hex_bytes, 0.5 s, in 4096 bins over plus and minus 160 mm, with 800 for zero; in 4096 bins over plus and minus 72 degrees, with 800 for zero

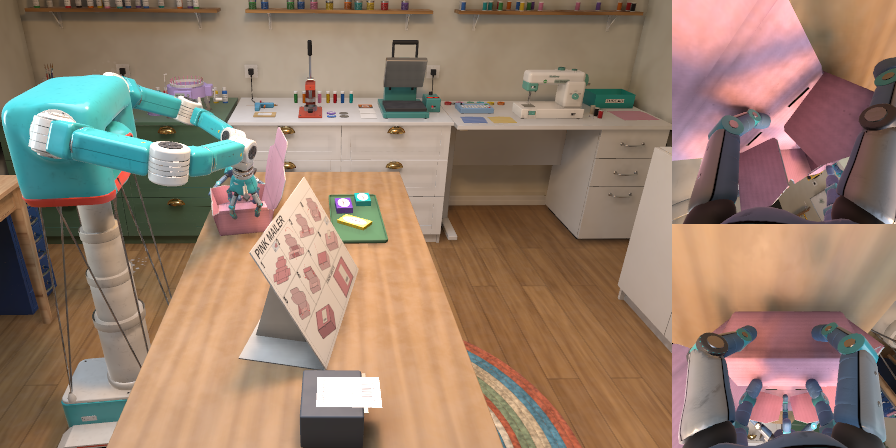R -277 694 1558, -6 97 24, -85 -18 50, 79, tips 0 -46 123, 47 0 123, 0 46 123, -46 0 123. L -330 738 1767, 15 77 -63, 98 -1 22, 126, tips 0 98 105, 28 0 123, 0 -96 108, -85 0 117. Base. Camera 773, 0 43 90, 100 -1 0

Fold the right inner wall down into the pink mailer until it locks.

8008008008008008007C98008008008008008008008008008008008008027F989F800800800000800800800800800800800800800800800800800800800
